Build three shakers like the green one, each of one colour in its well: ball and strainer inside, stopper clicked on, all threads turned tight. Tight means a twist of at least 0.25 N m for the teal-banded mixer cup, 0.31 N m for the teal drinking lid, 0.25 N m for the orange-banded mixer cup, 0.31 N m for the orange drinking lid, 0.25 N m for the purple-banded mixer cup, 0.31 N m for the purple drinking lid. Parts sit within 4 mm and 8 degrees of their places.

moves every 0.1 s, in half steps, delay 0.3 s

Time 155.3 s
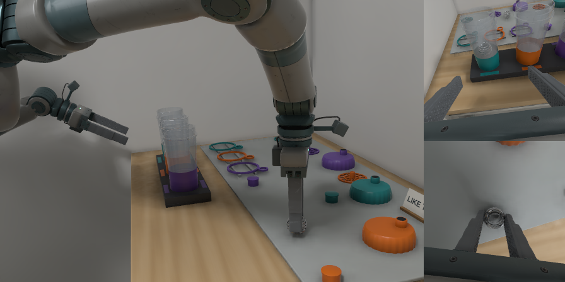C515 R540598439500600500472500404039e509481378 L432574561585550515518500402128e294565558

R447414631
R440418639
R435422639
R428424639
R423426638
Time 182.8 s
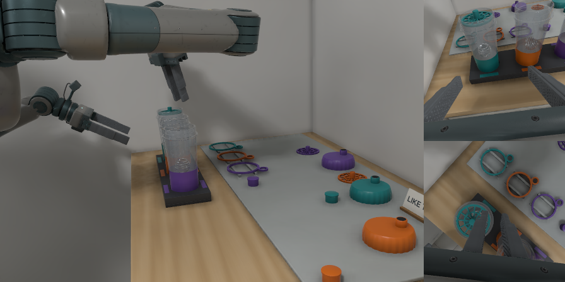C515 R481549567520596519570500428028e518499491 L434574561585550514516500401128e296565559

R650546424494500505500e528506382
R650548424494500505500e521504392
R650550424494500505500e515500403
R650552424494500505500
R649554426494500505500
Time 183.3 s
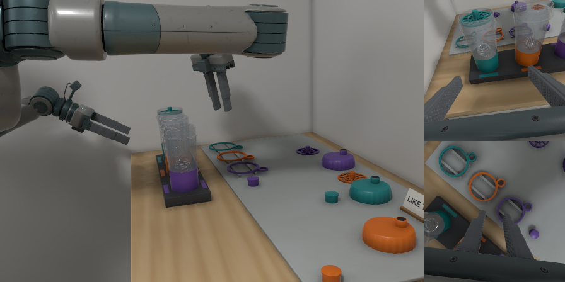C515 R513558551515598515570500428035e528499462 L434574561585550514516500401128e296565559

R649554426495500504500
R646556426495500504500
R646556426495500504500
R647558425494500505500
R648558427495500504500
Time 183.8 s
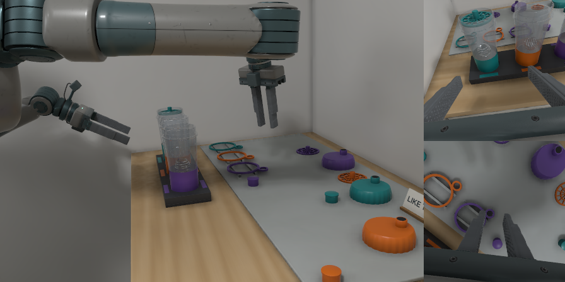C515 R548570533510599510570500428035e530500442 L434574561585550514516500401128e296565559

R645558428495500504500
R641558430495502504500
R633554433495500504500
R606546445496500502500
R576532461497500500500
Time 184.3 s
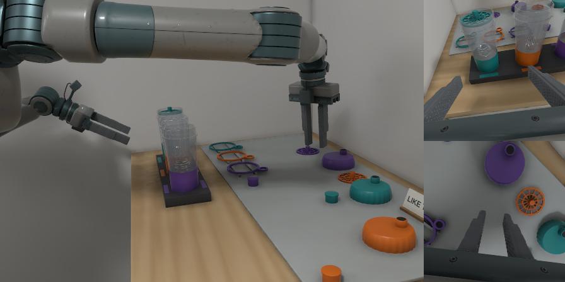C515 R576582519506600506570501428035e530502440 L434574561585550514516500401128e296565559

R543518478
R519506489498500499500
hold
hold
hold
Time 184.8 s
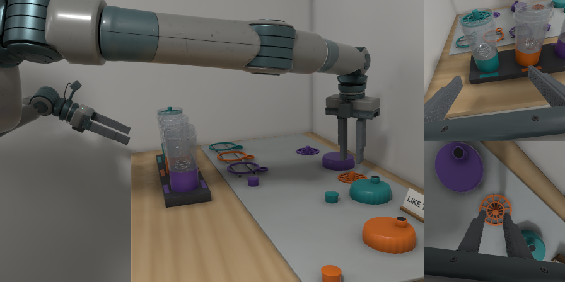C515 R595591510503600504570501428035e529508451 L434574561585550514516500401128e295565559

hold
R497516500
R497534500
R497550500
R497554500
R497540500
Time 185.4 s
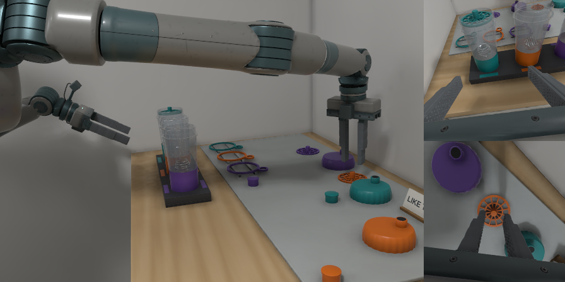C515 R595592510504600504570500428035e529508452 L434574561585550514516500401128e295565559

R496524499
hold
R497500498500500500466
hold
hold
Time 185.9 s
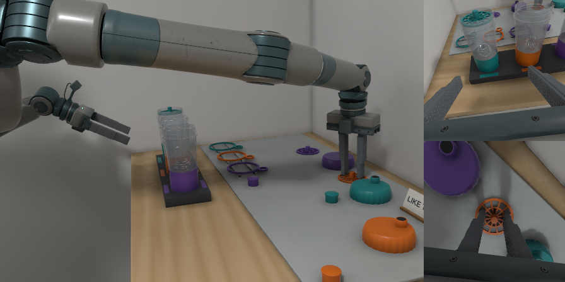C515 R595601510504600504570500428035e527513455 L434574561585550514516500401128e295565559

hold
R496494499
R491478498
R482460501
R453442509e511464453
R421432517e512456436
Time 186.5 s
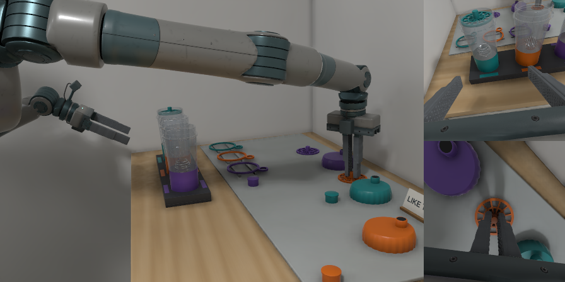C515 R595601510503600504570500428013e528513455 L434574561585550514516500401128e295565559

R392424522
R368418527
R353416530
R343416533
R340418533
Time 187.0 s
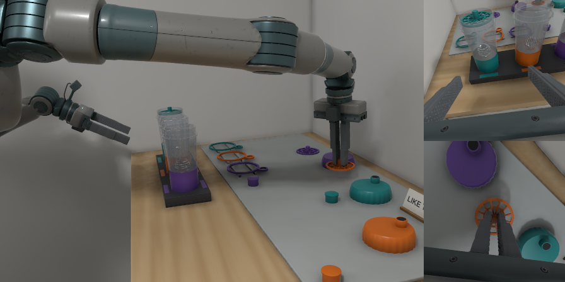C515 R585591513504600504570500428013e530506444 L434574561585550514516500401128e295565559

R339420534
R339422534
R338422536
R336426535e502488540
R336426535
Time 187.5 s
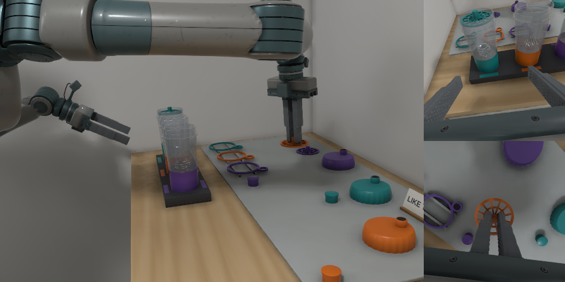C515 R551573521505600504570500428013e530499435 L434574561585550514516500401128e295565559

R335430536
R335432536
R332436537
R331442535
R331452538e482494621
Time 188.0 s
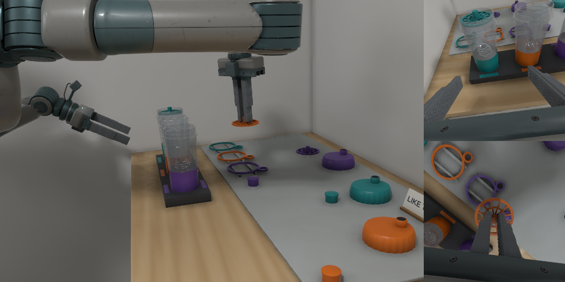C515 R521559528504600504570500428013e530497441 L434574561585550514516500401128e296565559

R332466537
R354486531
R393510521
R439520511
R470516502
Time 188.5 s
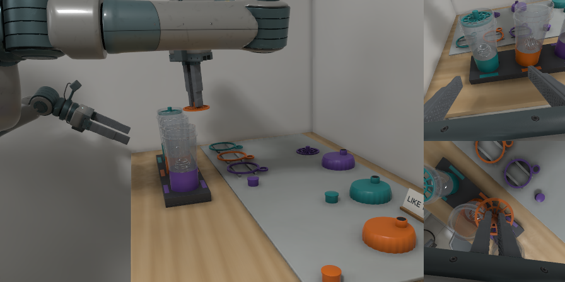C515 R487548536504600504570500428013e528496463 L434574561585550514516500401128e295564559

hold
R496500499
hold
hold
hold
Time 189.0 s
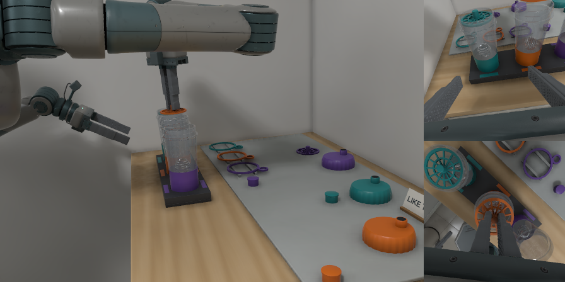C515 R473551539503600504570500428013e525498474 L434574561585550514516500401128e295564559

R497512500
R497526500
R497538500
R496538499
R497528498
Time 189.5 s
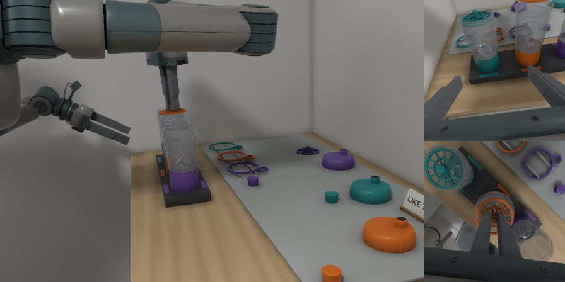C515 R473551540503600504570500428013e525499474 L434574561585550514516500401128e295564559

hold
hold
hold
R498500499500500500514
hold
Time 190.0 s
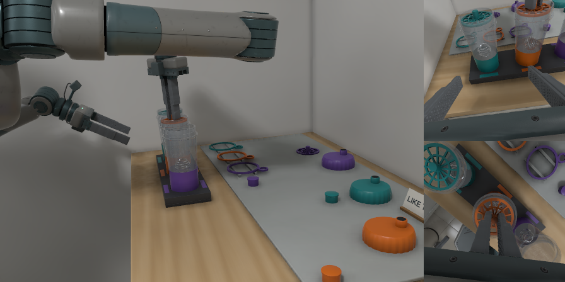C515 R473558540504600504570500428013e525502473 L434574561585550514516500401128e295564559

hold
hold
R496494499
R496478499
R503458502501500498500
R540448513504500495500
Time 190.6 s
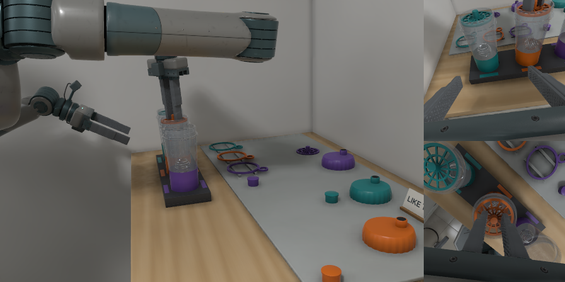C515 R473558540503600504570500428027e525502473 L434574561585550514516500401128e295564559

R582450528506498492500
R622476542509498492500
R646508550510496490508e513494457
R658534554511496489500
R661548557513496487500
